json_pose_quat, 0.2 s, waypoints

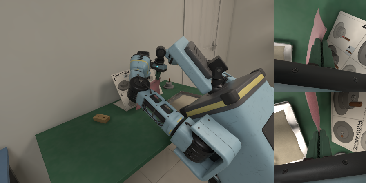R 657 -135 1010, 19 1 -98, 97 14 19, 2. L 635 56 1011, 20 3 -98, 97 12 20, 2. Base. Camera -117 670 1395, 73 -56 -40, -64 -76 -9
{"right": {"position": [0.657, -0.135, 1.010], "rotation": [0.067, 0.652, 0.752, 0.068], "gripper": 0.002}, "left": {"position": [0.635, 0.056, 1.011], "rotation": [0.066, 0.657, 0.747, 0.076], "gripper": 0.002}, "base": [0.000, 0.000, 0.000]}

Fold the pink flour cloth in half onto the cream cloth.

{"right": {"gripper": 0.003}, "left": {"position": [0.634, 0.055, 1.011], "rotation": [0.062, 0.658, 0.746, 0.078], "gripper": 0.003}, "base": [-0.013, -0.055, 0.000]}
